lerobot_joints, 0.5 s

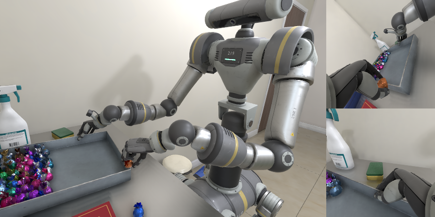R joints 31 12 -4 75 -29 -67 111, 675 -362 35, 64 -1 -77, -1 -100 0, 0, tips 13 31 105, 18 42 105, 3 43 105, -11 41 103, -24 40 92. L joints 30 14 -30 97 39 -52 -17, 595 -8 90, 27 -25 -93, -63 68 -37, 13, tips 13 -21 105, 13 -58 106, 5 -37 56, -8 -34 50, -18 -34 45. Torso joints 274. Camera 800 420 425, -58 -76 -31, -81 59 6
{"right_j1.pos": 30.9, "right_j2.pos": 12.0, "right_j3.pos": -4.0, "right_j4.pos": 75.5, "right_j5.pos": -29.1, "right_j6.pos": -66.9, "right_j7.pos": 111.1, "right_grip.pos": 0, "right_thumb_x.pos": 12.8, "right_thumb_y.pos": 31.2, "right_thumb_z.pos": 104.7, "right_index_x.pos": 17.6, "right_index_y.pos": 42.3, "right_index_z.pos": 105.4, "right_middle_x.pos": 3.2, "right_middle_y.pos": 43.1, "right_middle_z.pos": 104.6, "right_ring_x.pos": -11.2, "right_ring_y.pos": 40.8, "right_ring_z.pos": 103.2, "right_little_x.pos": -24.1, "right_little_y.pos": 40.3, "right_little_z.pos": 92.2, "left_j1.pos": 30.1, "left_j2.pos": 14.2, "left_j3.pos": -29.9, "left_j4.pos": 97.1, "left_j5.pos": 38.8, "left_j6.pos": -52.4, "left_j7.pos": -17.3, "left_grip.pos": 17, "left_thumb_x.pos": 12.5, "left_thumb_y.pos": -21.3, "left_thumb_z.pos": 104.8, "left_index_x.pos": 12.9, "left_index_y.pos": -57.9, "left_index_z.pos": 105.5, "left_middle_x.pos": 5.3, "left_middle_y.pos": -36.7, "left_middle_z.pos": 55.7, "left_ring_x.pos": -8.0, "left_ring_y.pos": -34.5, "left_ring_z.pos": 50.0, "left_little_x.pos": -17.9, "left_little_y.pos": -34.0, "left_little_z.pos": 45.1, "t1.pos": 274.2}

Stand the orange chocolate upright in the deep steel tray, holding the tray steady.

{"right_j1.pos": 30.9, "right_j2.pos": 11.9, "right_j3.pos": -4.0, "right_j4.pos": 75.7, "right_j5.pos": -29.1, "right_j6.pos": -67.0, "right_j7.pos": 111.1, "right_grip.pos": 0, "right_thumb_x.pos": 13.0, "right_thumb_y.pos": 44.4, "right_thumb_z.pos": 100.4, "right_index_x.pos": 16.8, "right_index_y.pos": 36.5, "right_index_z.pos": 102.9, "right_middle_x.pos": 3.4, "right_middle_y.pos": 41.7, "right_middle_z.pos": 103.8, "right_ring_x.pos": -10.0, "right_ring_y.pos": 36.0, "right_ring_z.pos": 101.1, "right_little_x.pos": -24.6, "right_little_y.pos": 39.4, "right_little_z.pos": 92.0, "left_j1.pos": 40.1, "left_j2.pos": 12.2, "left_j3.pos": -43.5, "left_j4.pos": 89.7, "left_j5.pos": 28.4, "left_j6.pos": -48.2, "left_j7.pos": -20.7, "left_grip.pos": 0, "left_thumb_x.pos": 12.8, "left_thumb_y.pos": -27.2, "left_thumb_z.pos": 103.7, "left_index_x.pos": 12.8, "left_index_y.pos": -52.0, "left_index_z.pos": 104.2, "left_middle_x.pos": 5.3, "left_middle_y.pos": -36.7, "left_middle_z.pos": 55.6, "left_ring_x.pos": -8.1, "left_ring_y.pos": -34.6, "left_ring_z.pos": 50.0, "left_little_x.pos": -17.8, "left_little_y.pos": -34.0, "left_little_z.pos": 44.9, "t1.pos": 273.5}
